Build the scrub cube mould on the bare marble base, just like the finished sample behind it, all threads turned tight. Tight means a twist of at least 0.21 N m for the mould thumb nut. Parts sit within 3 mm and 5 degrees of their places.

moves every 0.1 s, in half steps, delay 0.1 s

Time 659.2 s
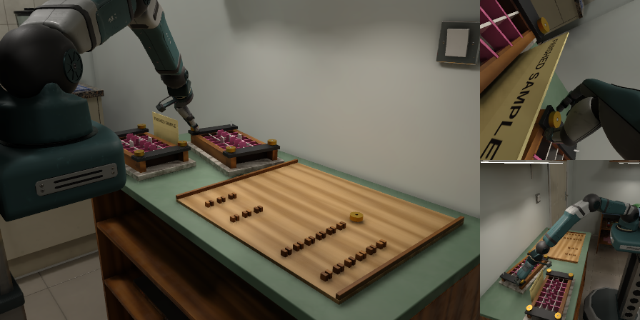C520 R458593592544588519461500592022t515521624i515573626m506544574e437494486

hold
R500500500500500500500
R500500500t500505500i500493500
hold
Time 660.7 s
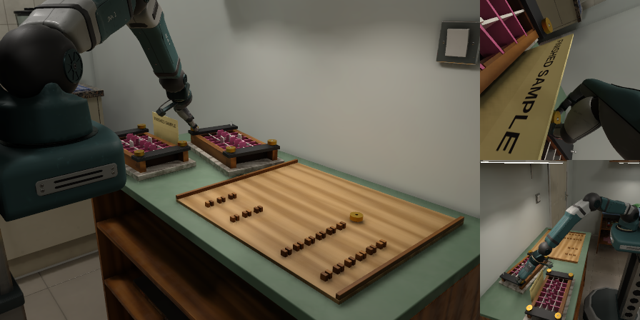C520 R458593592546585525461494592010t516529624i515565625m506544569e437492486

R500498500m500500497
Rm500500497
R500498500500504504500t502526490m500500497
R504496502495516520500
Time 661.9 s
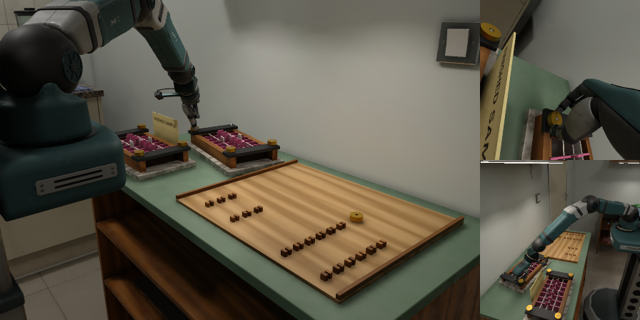C520 R459593592509599504509495599009t509530623i517563625m506545563e440497486

R512498497504538530500
R510500495508540529500
R510500495509534525500t513526490
R508500495505520514500
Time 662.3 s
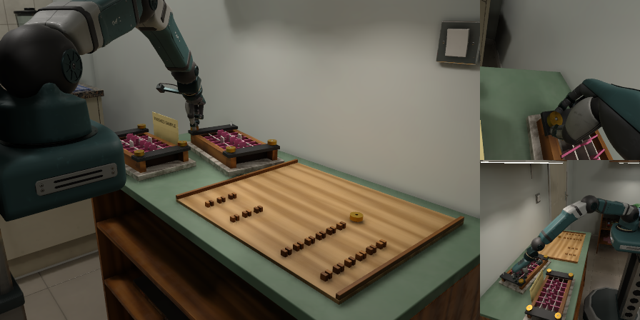C520 R459593592492599507533496594009t508530623i517563625m506545563e441496486

R506500494502508506500
Rt515526490
R506500496
R500498498500500500500
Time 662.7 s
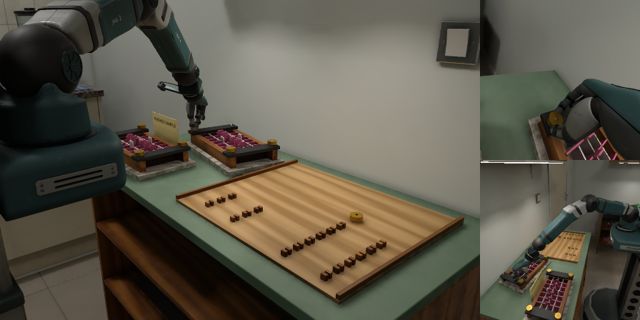C520 R459593592487599510541496591009t509530623i517563625m506545563e441496486

Rt516526490
hold
hold
hold
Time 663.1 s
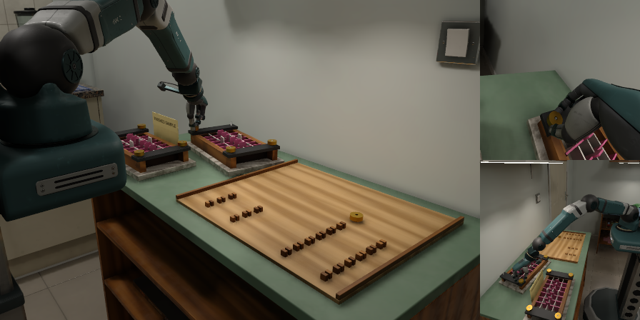C520 R459593592487599510541496591009t512530623i517563625m506545563e441496486

R500500500500500500500
hold
hold
Rt515527490i503475490
Rt511518494i502483494
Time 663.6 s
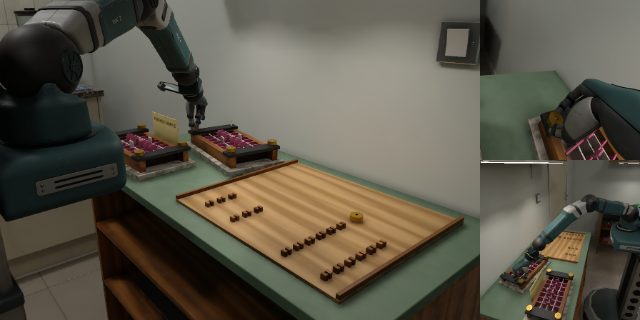C520 R459593592487599510540496591010t512529623i517563625m506545563e441496486

Rt502504499i499496499
Rt499498500i498501500
Rt500496500i499503500
Rt502493500i500506500m500500501
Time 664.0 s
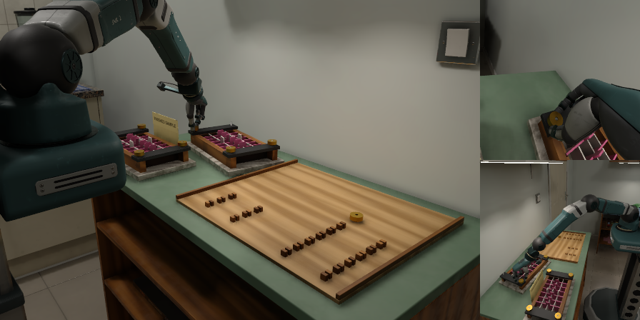C520 R459593592487599510540496591013t511527623i517566626m506545563e441496486

R502500498t503491501i499510500m500499505
Rt504491501i499507500m500498507
Rt503495501i499503500m500499507
Rt501500500i499500500m500500506
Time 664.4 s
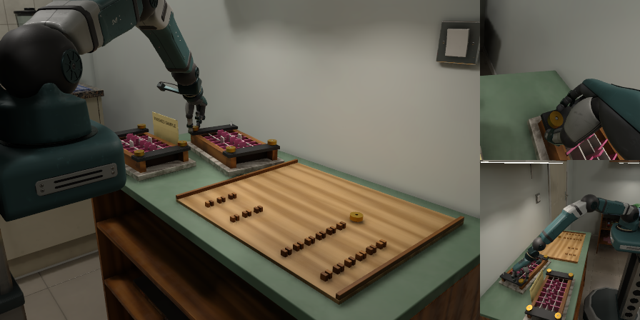C520 R459593592487599510541496591026t515518624i516574625m506543570e441496486

Rt500502500
Rm500500503
hold
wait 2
R504498498500502500500
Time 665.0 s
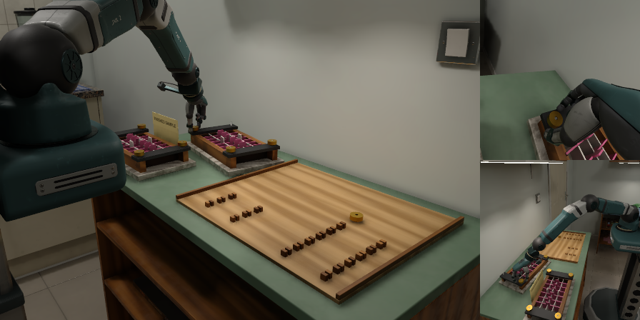C520 R459593592487599510541496591024t515520624i515574626m506543574e441496486

R504498498498500500500
R498496502491486489500
R492498505485468479500
R492498504486458473500
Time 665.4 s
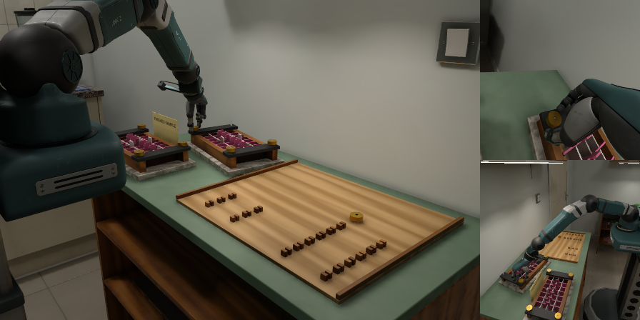C520 R459592592493600504531498595024t515520624i515574626m506543574e441497486

R494500502490458469500
R494500500496456470500
R494500500498458468500
R494500498500458468500
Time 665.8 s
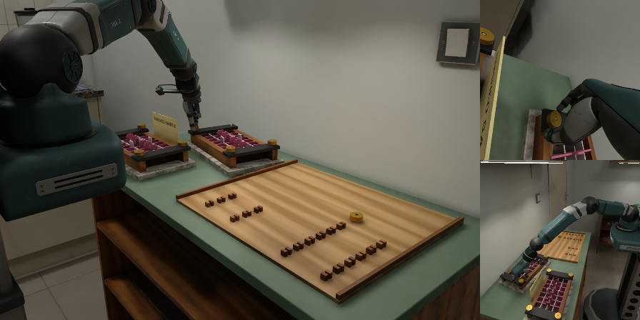C520 R459593592515599500500500600024t515520624i515574626m506543574e439498487

R494500498504458466500
R492502496506458464500
R494504496508460464500
R496504496508468470500
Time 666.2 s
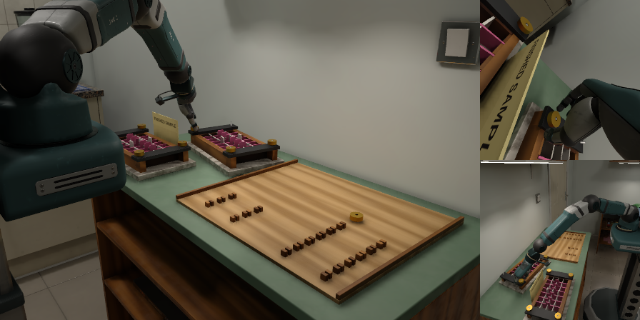C520 R458593592538592512470500595024t515520624i515574626m506543574e438495486

R496504498507478478500
R498502498
hold
R500500500500500500500
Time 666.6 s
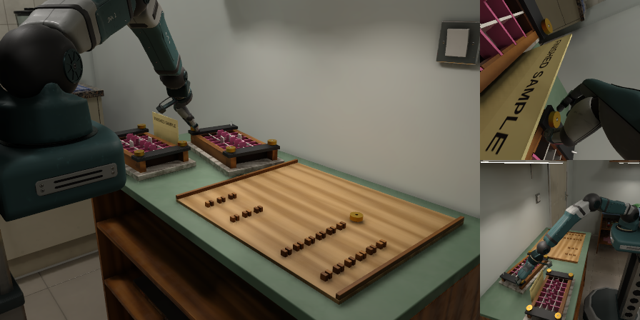C520 R458593592545587519461500592024t515520624i515574626m506543574e437494486

hold
R500500500t500505500i500495500
hold
Rt500505500i500494500
Rt500504500i500494500
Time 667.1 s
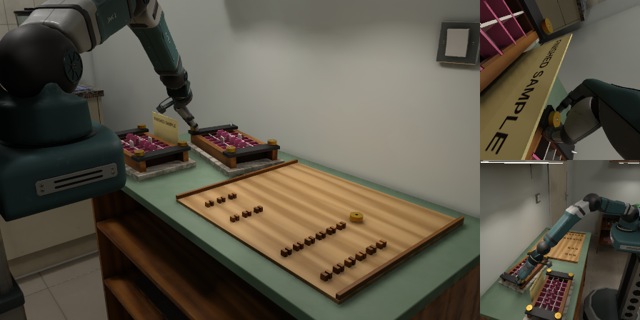C520 R458593592545587519461500592017t515524624i515570626m506543574e437494486

Rt500504500i500494500
Rt500504500i500494500
Rt500502500i500499500
Rt501510498i502489497m500500499
Rt502520493i503479492m500500497
Rt503528489i505471487
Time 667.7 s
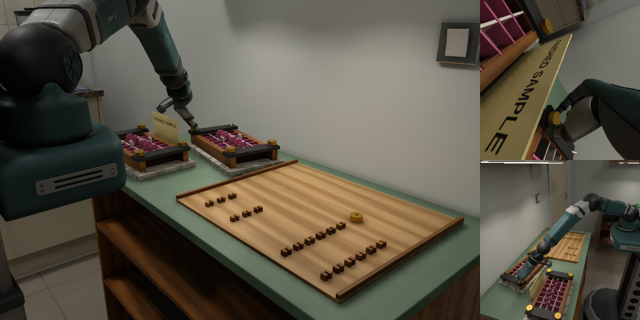C520 R458593592545587519461500592011t515528624i516565626m506543573e437494486

R500500498502500500500i504472488m500500497
R500498498508500498500t504528490m500500497
R500498496514500497500m500500497
Rm500500497
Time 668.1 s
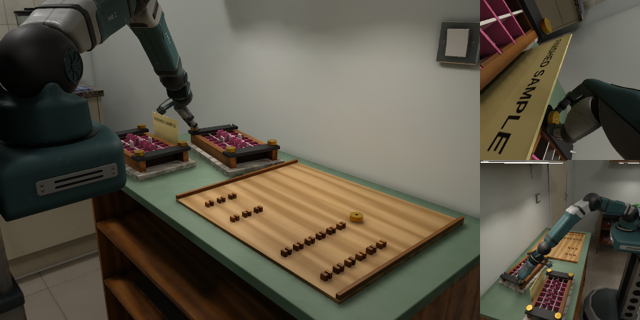C520 R459593592546586524461495592010t516529624i520563625m506543569e437493486

hold
R498502498500500500500i500473488m500500497
hold
Rt504527489m500500497
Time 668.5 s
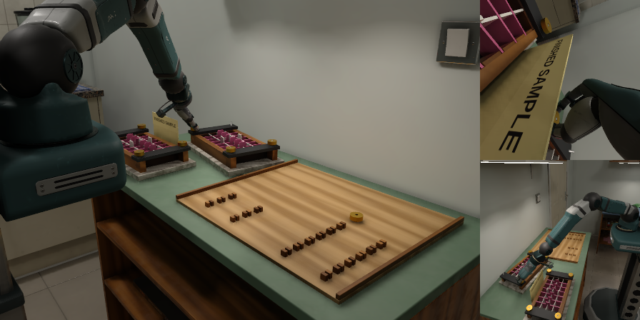C520 R458593592546585526461494592010t514529624i517563625m506543566e437492486

hold
hold
R504496498t506528490i504473489m500501498
R506496498
hold
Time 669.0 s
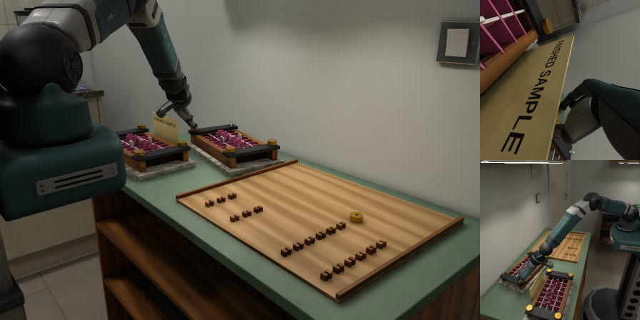C520 R458593592546585526460494592010t515529624i519564626m506544563e437492486

hold
hold
R504498500493516518500
R508496502488532535500
R510496503488538539500t505527490m500501500
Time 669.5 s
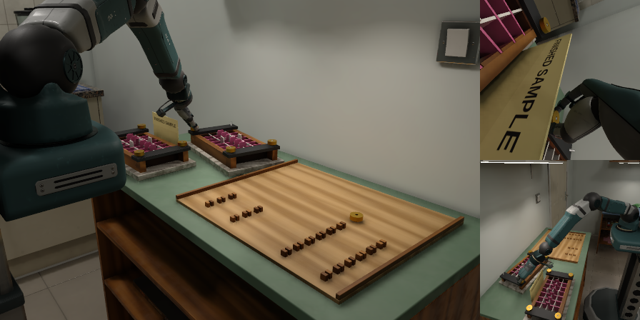C520 R459593592541589520468493594010t515529624i520564626m506544563e438493486

R510496503490538537500
R512496501494540536500t508527490i500472488
R514496499496540534500t511528490
R516496499500540532500
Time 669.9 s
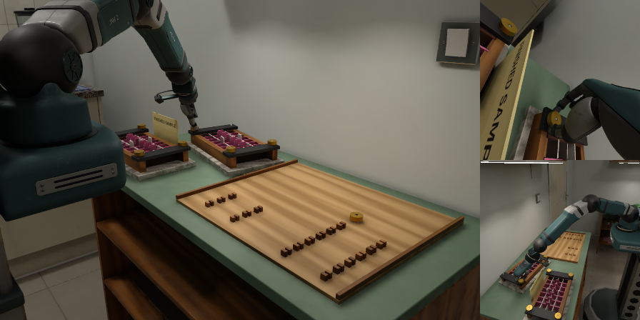C520 R459593592518598506497495600011t511528624i518564626m506545563e439496486

R512496497502540532500
R504498496504540530500t510527489i504474489
R504498496506538528500
R502498498505524518500
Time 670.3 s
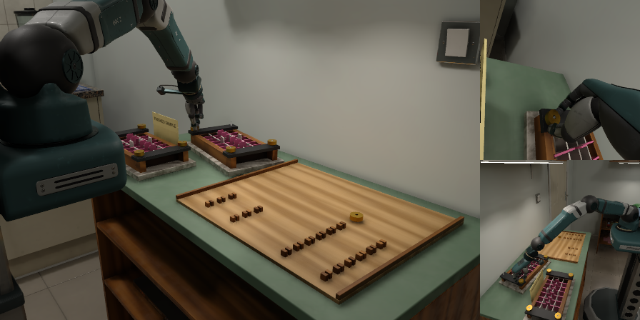C520 R460593592498600505526496596009t513530624i519563626m506545563e441496486

Rt512526489i500472487
R496498500
R498498500500500500500
Rt510521493i503480493
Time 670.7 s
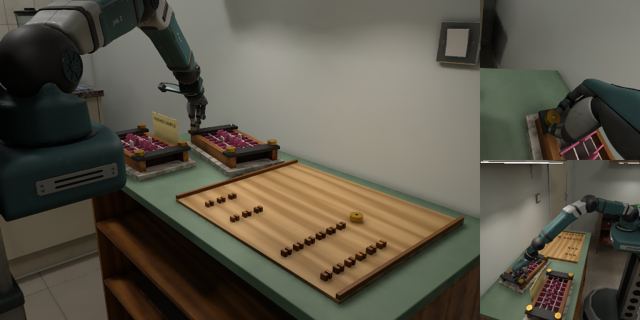C520 R460593592493599507533496594010t513529624i515563625m506545563e441496486

Rt503508498i502493498
Rt499500500i501501500
R502498498t499497500i501503500
Rt500495500i501504500
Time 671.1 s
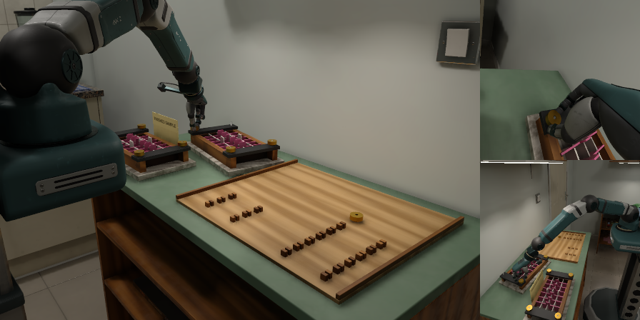C520 R460593592492599507533496594012t512528624i516565626m506545563e441496486

Rt502491500i501509500m500499505
Rt502493500i499508500m500498507
Ri499505500m500498507
Ri499501500m500500506
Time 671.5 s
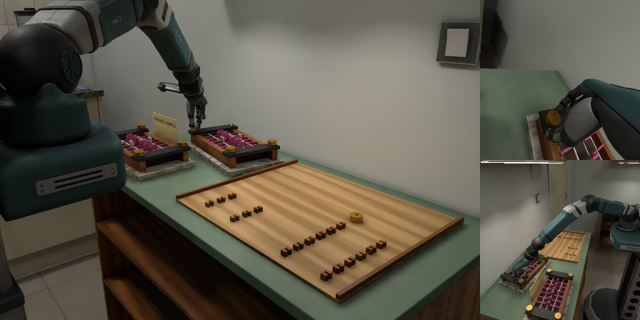C520 R460593591492599507533496594024t514520624i516574626m506544568e441496486

Rt501500501m500500505
hold
Rm500500502
hold
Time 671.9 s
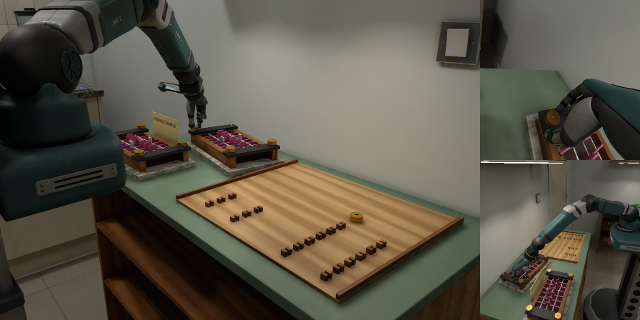C520 R460593592492599507533496594024t515520625i516574626m506543574e441496486

R498500500
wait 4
R500498500
R500496500498498498500
R496496502493482488500
R492498505487464475500
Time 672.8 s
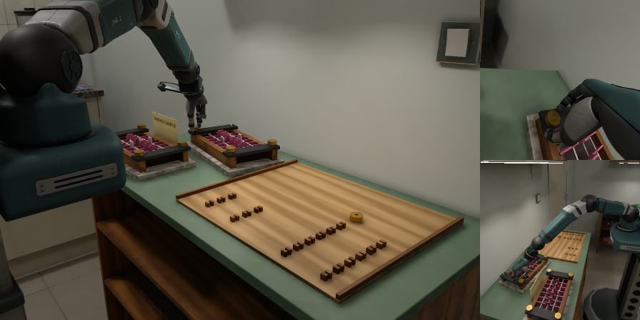C520 R460592592495600505529497596024t515520625i516574626m506543574e441496486

R490500503488454469500
R492500502492452465500
R494500498498452464500
R494500498502454464500
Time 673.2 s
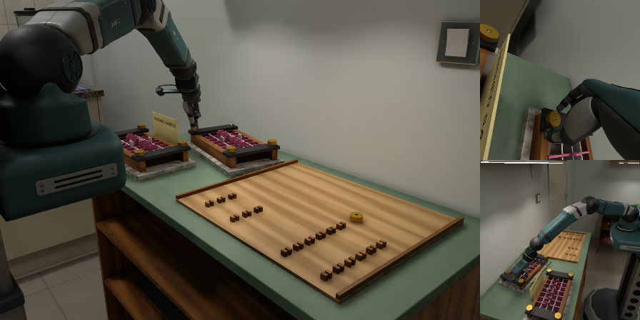C520 R459592592519598501495500600024t515520625i516574626m506543574e439497487

R492502496506454462500
R492504496510454461500
R494504496510466469500
R496504496507478478500
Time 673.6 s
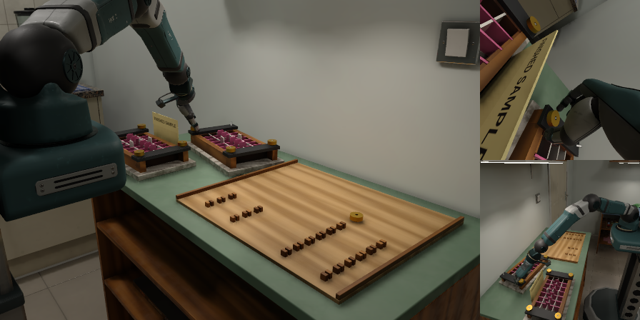C520 R459593592542589516465500594024t515520625i516574626m506543574e437494486

hold
R500500500
R502498500500500500500
hold
R500500500
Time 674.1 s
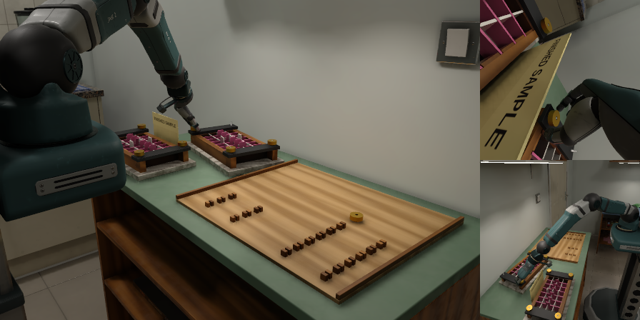C520 R459593592545587519461500592024t515520625i516574626m506543574e437493486

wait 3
Rt500506500i499495500
hold
Rt500506500i500494500
Rt500506500i500494500
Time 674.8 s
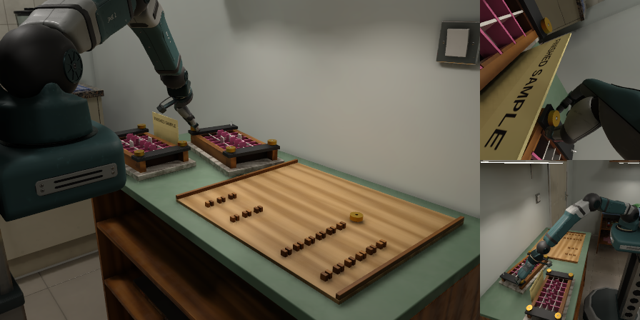C520 R459593592545587519461500592016t515525625i515570626m506543574e437493486

Rt500506500i500494500
Rt500506500i500494500
R500500500t500505498i500494498
Rt501515495i502484495m500500498
Rt503525490i505474490m500500497
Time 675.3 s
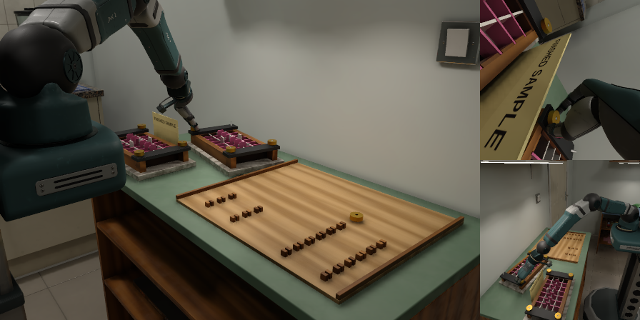C520 R459593592545587519461500592011t515529625i515566626m506543574e437493486

Rt503528489i505472489m500500497
R498500498504500500500t503528489i504472488m500500497
R496502496512500499500m500500497
R498500496512500497500m500500497
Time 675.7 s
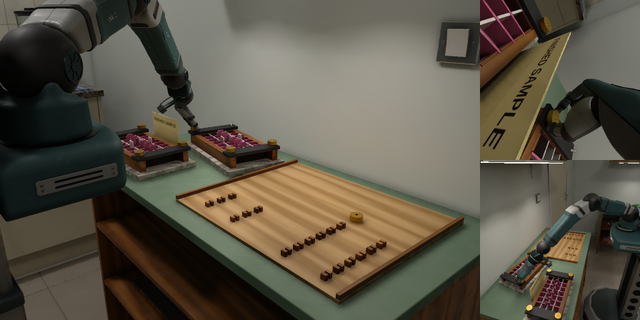C520 R459593592545587521461498592009t515530624i517565626m506544570e437493486

R498500498t504528489m500500497
R498500500502500500500
Rm500500497
hold
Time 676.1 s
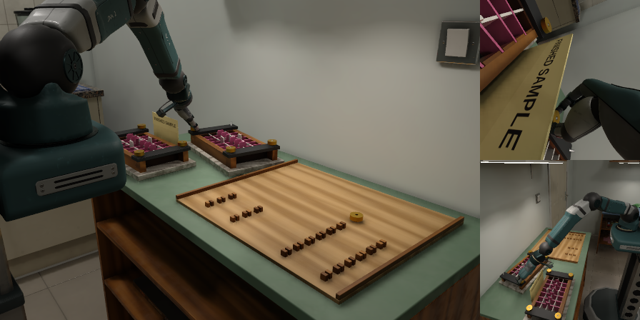C520 R459593592546585525461494592009t514530624i517565625m506544567e437492486

R500498500498506508500m500500497
R502496502491520523500
R504496504488532535500
R506496504490536537500t506527489m500501499
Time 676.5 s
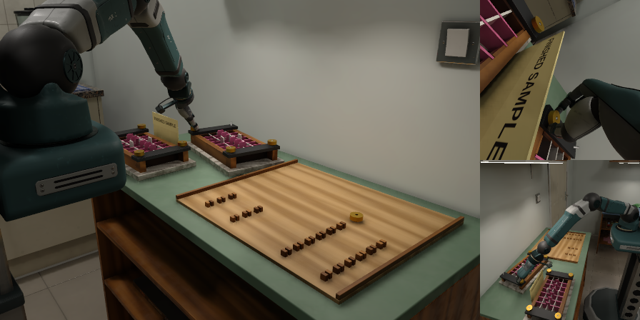C520 R459593592536592515474494596009t512530624i517565625m506544564e438494486

R508496502494538536500
R510496501496538534500t510528489i503473489m500501499
R510496501498538532500
R512498499500538530500
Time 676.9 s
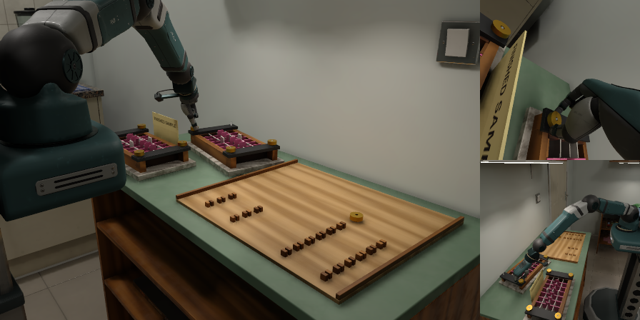C520 R459593592515599505502495600008t511531624i515563625m506545563e440496486

R506498498502536528500
R502498498504536528500
R502498496506536528500t512527489i504476490
R504500496508538529500
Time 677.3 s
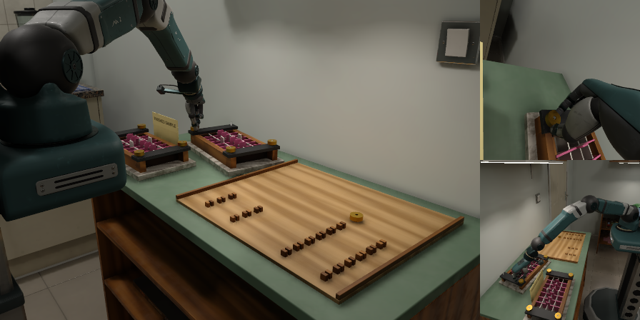C520 R460593592496600506529495596007t508532623i515563625m506545562e441496486

R502500496507530522500t516527490
hold
hold
R498500498500502500500t518526490
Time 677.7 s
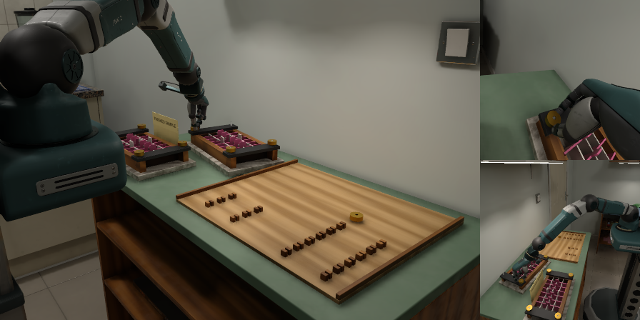C520 R460593592487599510541496591006t507533623i516563625m506545562e442496486

hold
R498500498500500500500t519526490
R498500500
Rt520526489
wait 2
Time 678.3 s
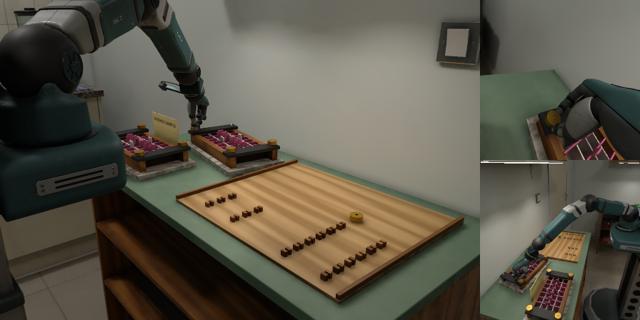C520 R460593592487599510542496591006t508533623i516563625m506545562e442496486

Rt512517495i501485495
Rt502503499i500497499
Rt500498500i500502500
Rt501496500i501503500
Rt504490501i501507500m500500502
R502500498t508487501i500511500m500499506
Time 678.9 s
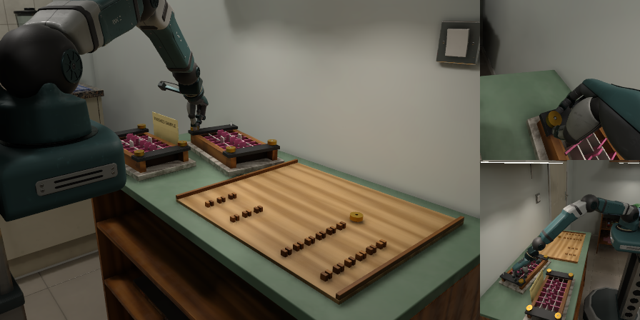C520 R459593592486599510542496591011t506529623i516566625m506545563e441496486

Rt509488501i499507500m500498507
Rt507494501m500499507
R502498500t503500501i499499500m500500506
hold
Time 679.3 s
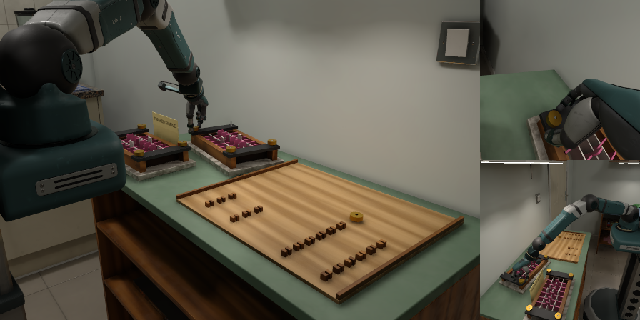C520 R460593592487599510542496591026t515517624i516575625m506543571e441496486

hold
Rm500500501
hold
R498500500
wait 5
R500500500
hold
hold
hold
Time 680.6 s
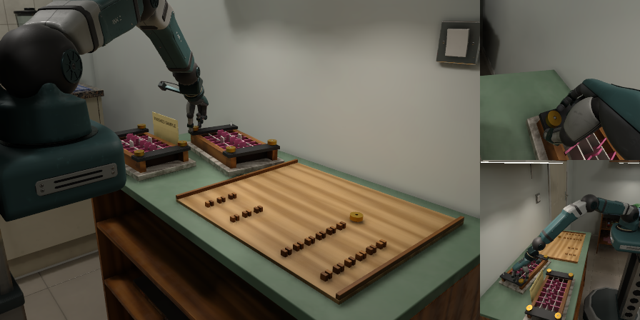C520 R460593592487599510542496591024t516519625i515574625m506543574e441496486

R498498500498498498500
R494496502493484490500
R490496503485468479500
R490498503486458471500
R492500502490456469500
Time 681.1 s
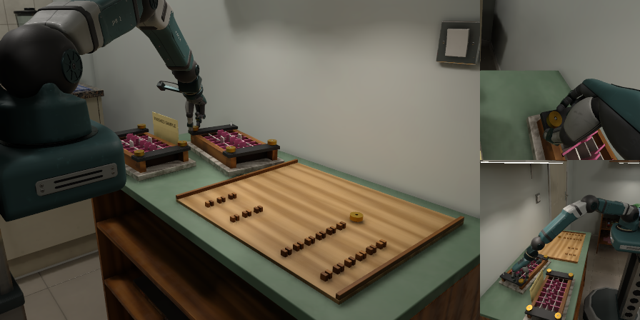C520 R459592592496600502527499596024t516519625i515574625m506543574e440498487

R494502500494458470500
R494500500498458470500
R494500498502458468500
R494500498504456466500
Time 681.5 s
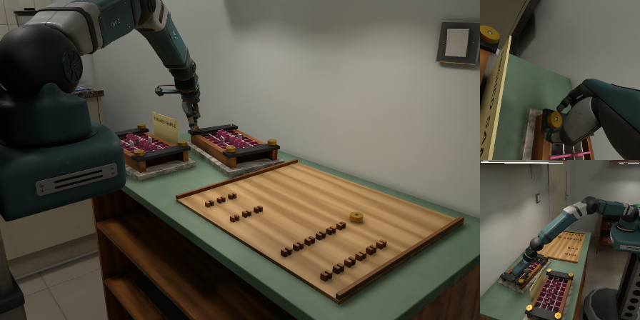C520 R458592592518598501496500600024t516519625i515574625m506543574e439497487

R494502496506456464500
R494504496508460464500
R494504496508468470500
R496504496507480480500
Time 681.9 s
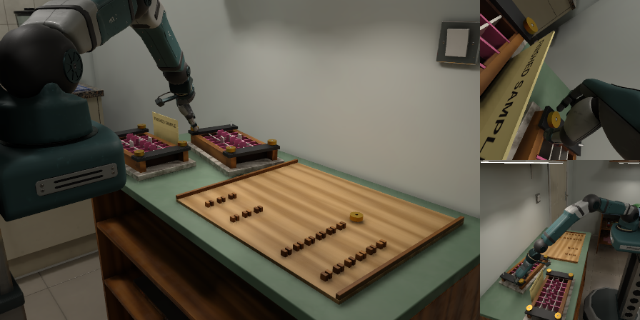C520 R458593592538592512469500595024t516519625i515574625m506543574e438494486

R498502498505490490500
hold
hold
R502500500500500500500
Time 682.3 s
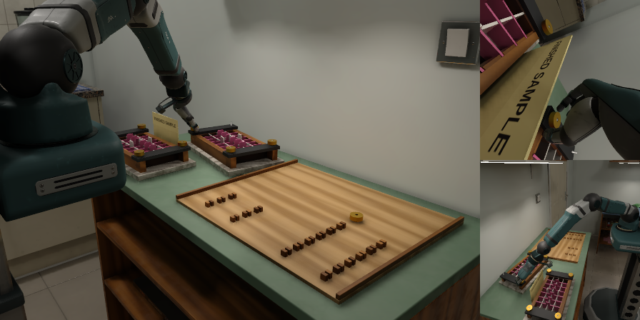C520 R458593592545587519460500592024t516519625i515574625m506543574e437493486

Rt500506500i500496500
hold
Ri500496500
Rt500505500i500496500
Rt500505500i500496500
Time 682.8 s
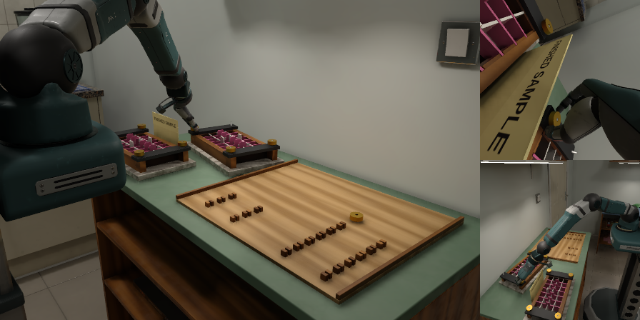C520 R458593592545587519460500592016t516525625i515569625m506543574e437493486

Ri500496500
Rt499500500i500495500
hold
Rt500507498i501495499
Rt501520494i502484495m500500498
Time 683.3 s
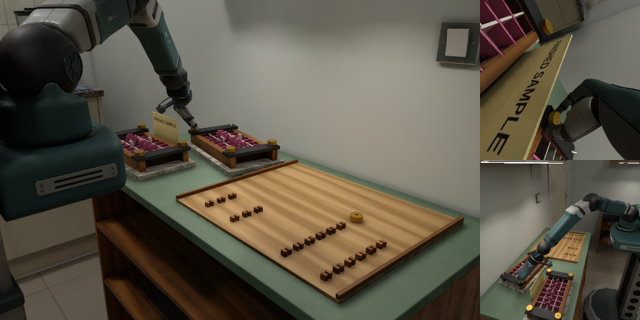C520 R458593592545587519460500592010t515529624i516565625m506543573e437493486

Rt503530488i504474489m500500497
Rt503531488i504472488m500500497
Rt504531488i506472488m500500497
R500498498508500498500m500500497
R498500496514500497500m500500497
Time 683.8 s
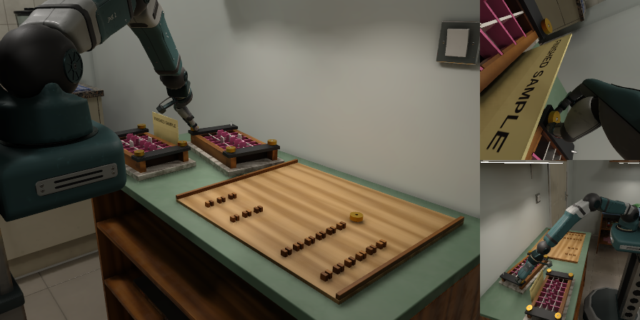C520 R458593592545587521460498592009t515530624i515564625m507543569e437493486

Rt504531487i505472488m500500497
hold
R500498500502500500500m500500497
hold
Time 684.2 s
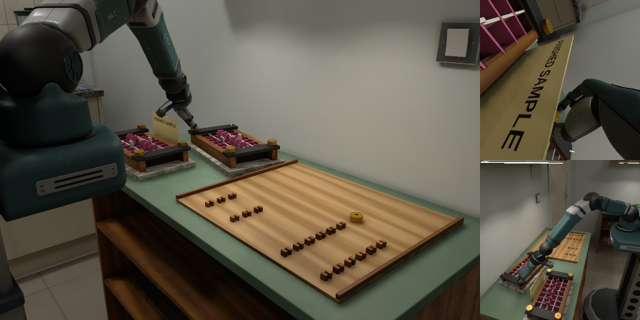C520 R458593592546585525461494592008t516530624i519564625m507543566e437492486

hold
R498500502495508510500t503530488m500501498
R500498502493514516500
R498498502495510514500
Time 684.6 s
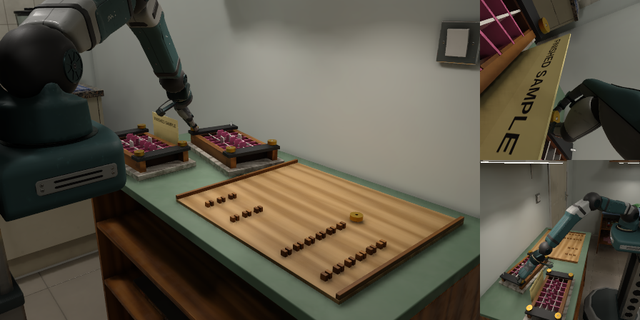C520 R459593592542588521466494594009t516530624i519564626m507544564e437493486

hold
R498500500t505530488i501471487m500501499
hold
R498500500498502502500
R502498502495514514500t507531487
